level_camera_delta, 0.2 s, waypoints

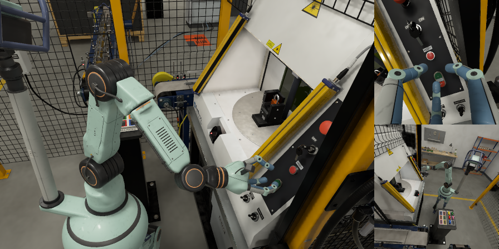R 258 604 475, 96 22 19, -6 78 -62, 42, tips 0 -29 147, 25 14 146, -25 14 147. Base. Camera 929, 1 64 77, 100 -2 0

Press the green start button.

R517511505500499500499t500500500i501501500m500501500 B500500500
